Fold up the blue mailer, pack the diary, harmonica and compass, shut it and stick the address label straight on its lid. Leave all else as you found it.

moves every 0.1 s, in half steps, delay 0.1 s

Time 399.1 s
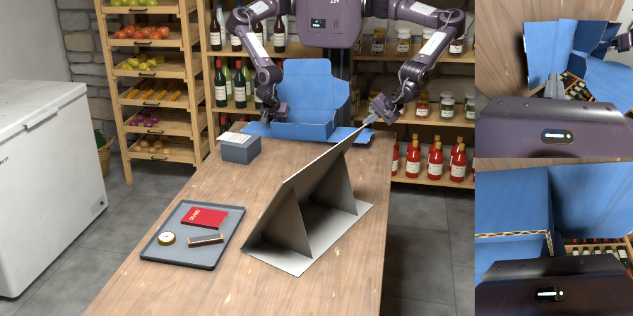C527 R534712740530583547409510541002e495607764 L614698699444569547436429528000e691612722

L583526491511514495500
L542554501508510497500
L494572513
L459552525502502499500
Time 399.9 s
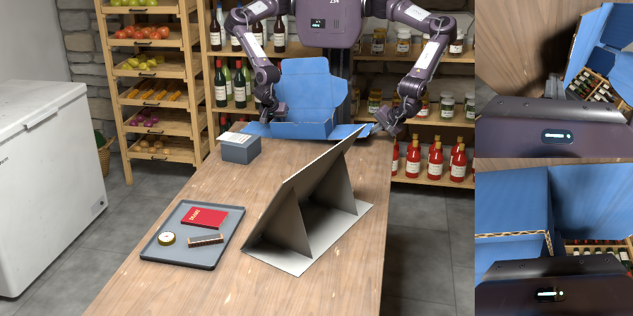C527 R534712740531583547409510541002e493607765 L617707702453568557434430529000e682616717

R506502501505500508500 L462442518498506482540
R504502502505500508500 L458446520499506479540e476472482
R504502502505500508500 L457450521499506479540e466464474
R502502503503500505500 L453456523500506478540e453458471
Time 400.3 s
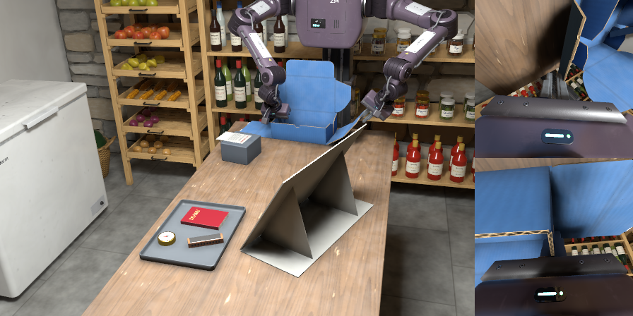C527 R534712740524583550409502541002e497607762 L609695706465574557426441533014e681610715

L447464525500506478534e440460467
L444472527500504478500e434464469
L442480528502504482500e428470471
L445490526500504486500e433482477
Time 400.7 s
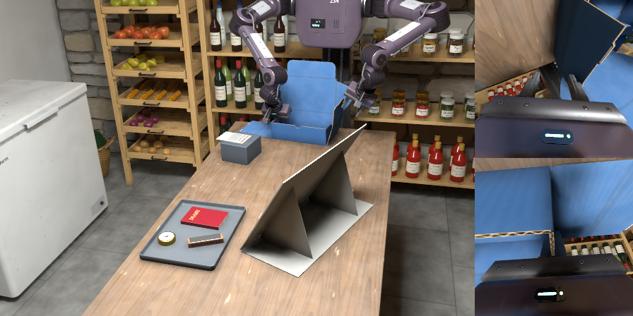C527 R534712740523583550409501541002e499607761 L597688711480579558419453536055e671602709

L450498523498502487500e437490484
L455510522497502485500
L455518520496502483500
L460528519495500482500
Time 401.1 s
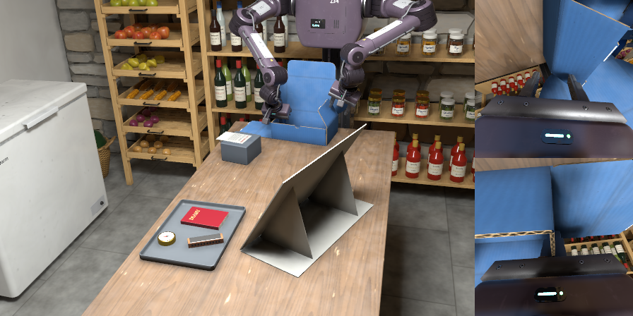C527 R534712740523583551409500541002e499607761 L587689716491581558415463538055e657599705

L466536517494500480500e422508494
L475544514495502477500e411502499
R502502503 L487548509494502476500e413508506
L503550501491500472500
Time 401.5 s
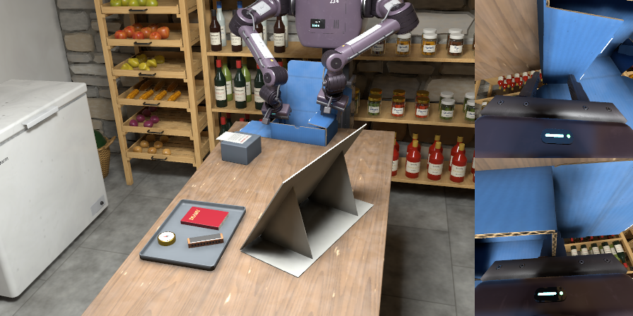C527 R534712740523583551409500541002e499607761 L581697718505584555411479540055e640600704

L516550495490500473500
L518542495491500482500
L517532496495500489500
L515526497497500492500
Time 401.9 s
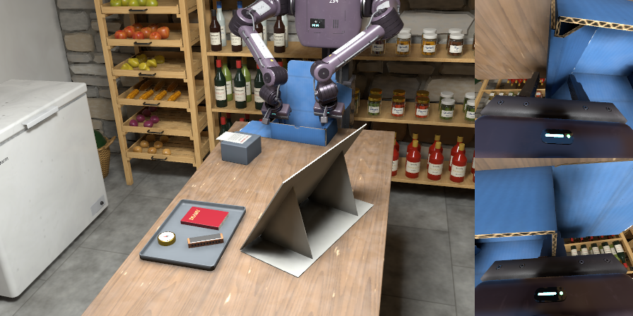C527 R534712740523583551409500541002e499607761 L583706717519585550409496541055e628604706

L513524498497500495500
L509514499
hold
L503500501499500498500
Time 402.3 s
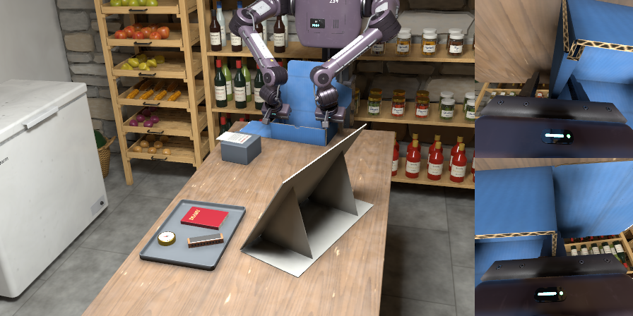C527 R534712740523583551409500541002e499607761 L584710717521585549409499541055e626606707

L503500501499500498460
L503500501499500498460
L504498502500500500460
L502498503
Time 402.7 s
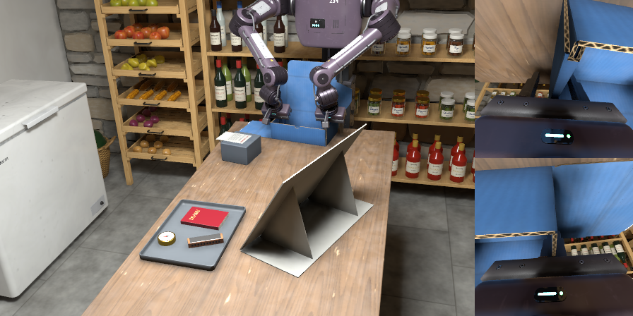C527 R534712740523583551409500541002e499607761 L585711717522585548409500541055e625606707

hold
hold
L501500502
hold
hold
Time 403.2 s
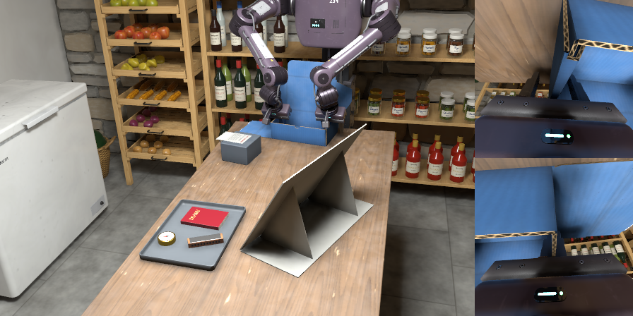C527 R534712740523583551409500541002e499607761 L585710717522585549409500541055e626606707

L503498501499500498460
L503498501499500498468
hold
hold
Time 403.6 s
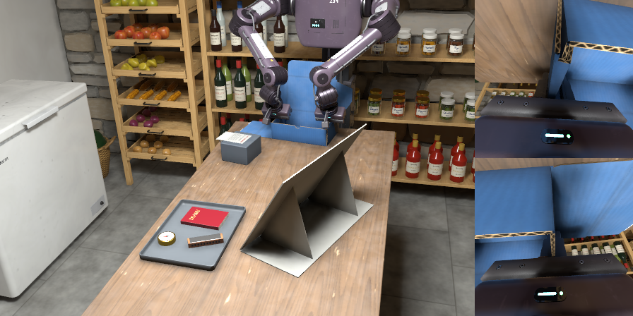C527 R535712740523583551409500542002e499607761 L584710717522585548409500541019e625606707

hold
hold
hold
L498516501501496502497
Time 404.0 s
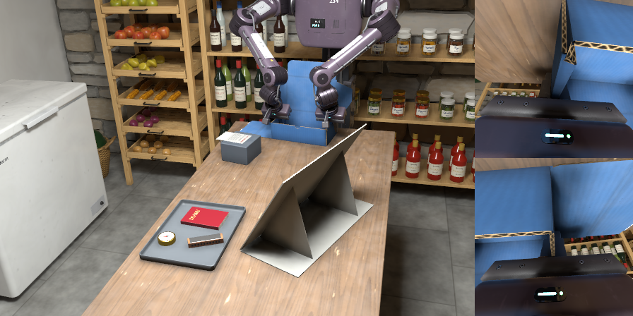C527 R534712740523583551409500541002e499607761 L585711717523585548409501542009e625606707

L501530502
L501532502
L501528502500496500497
hold
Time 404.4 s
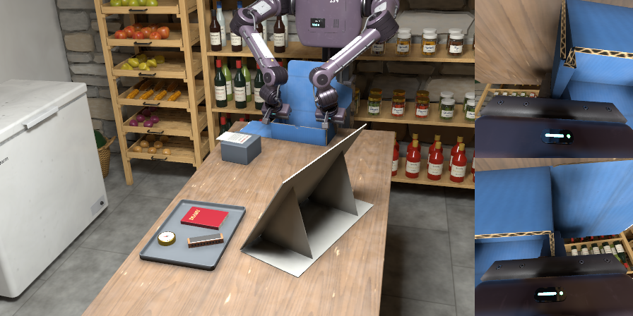C527 R534712740523583551409500542002e500607761 L585712716523585547409501542010e624607707

L502518503
hold
hold
R500500500500500500500
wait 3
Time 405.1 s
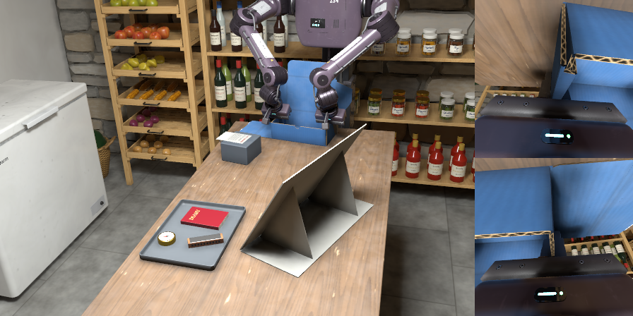C527 R534712740523583551409500542002e500607761 L585713716522586546409501542009e624607707

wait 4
R500500500500500500523 L502508506504496499495
L501504504
L501502504
R501494497
R492464481497500499500 L502502506
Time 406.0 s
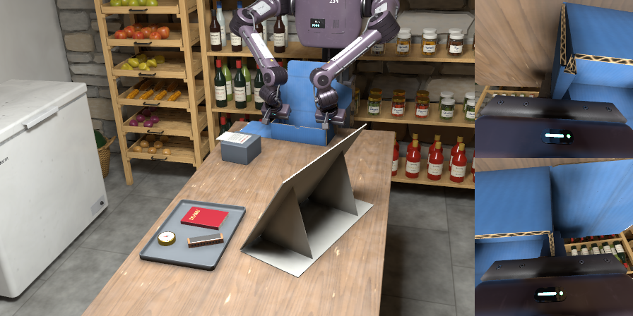C527 R534712740523583551409500542007e499607761 L585713716522586547409501542009e625607707

R483432466494500502500
R472418461488500500500
R464420471484500494500
R448434498478502481500
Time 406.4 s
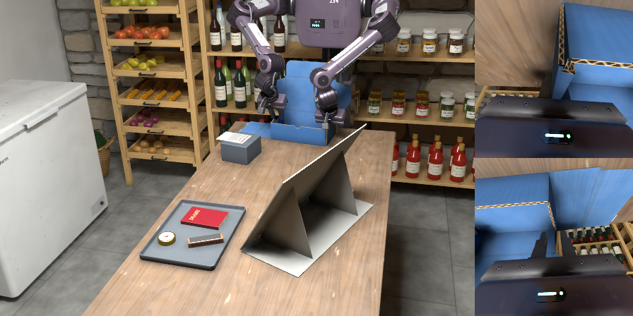C527 R529698732523586545409503541025e497599762 L584713716521586547409500541009e625607707

R434452527471504471500
R429472549468504466500
R432488557469504463475
R433502558473504465500 L506502506506500506500
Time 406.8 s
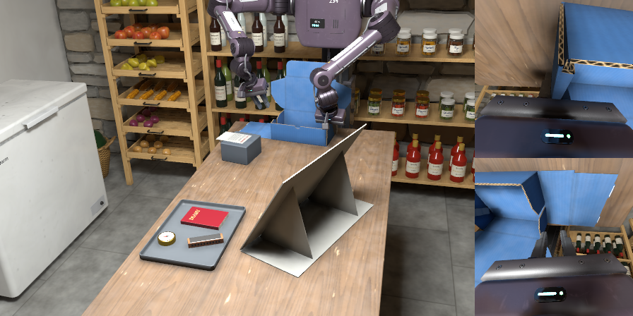C527 R515689739543587525414531540025e477593784 L584713716521586547409500540009e625607707

R433512558476504468500 L508502505509500513500
R436522559480504470500 L507502503511500517500
R435530557482504473500 L507500503510500515500
R439540552482504473500 L505500504507500510500
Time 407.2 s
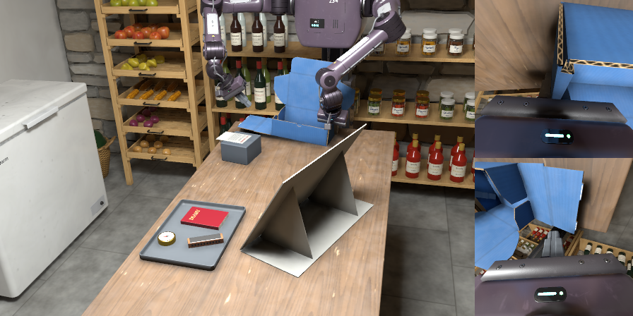C527 R500693751564577509426558534000e467597808 L585713716513585551409490541009e631608706

R450554547485502477500e499546513
R481572526490502485500
R518580502495502492500
R548552483 L503502501503500501500
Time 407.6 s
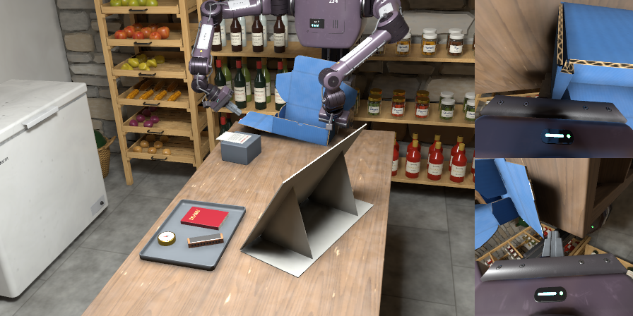C527 R492706759575566500437571529000e466606813 L585713716511585552409487540009e633608705

R560514475
R552472478504498507500 L505502504501500494500
R538444485509494511540 L503502505498500489500
R536436486510494512540 L499502506498500489500
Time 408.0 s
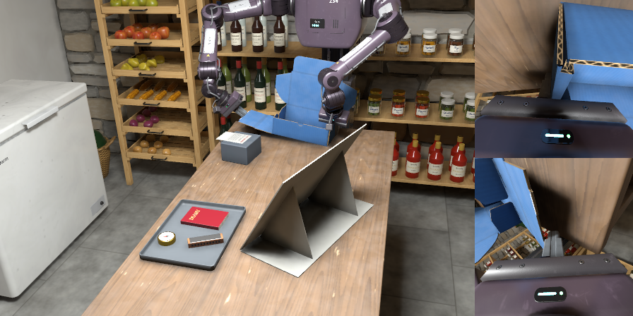C527 R502707754574568503435570530000e467609811 L585713716513585551409490541009e633608706

R540442484513496513540 L497502507499500491500
R544446483513494513540 L499502506499500491500
R546448482514494515540 L499502506499500491500
R549456480517494515527 L499502506501500494500
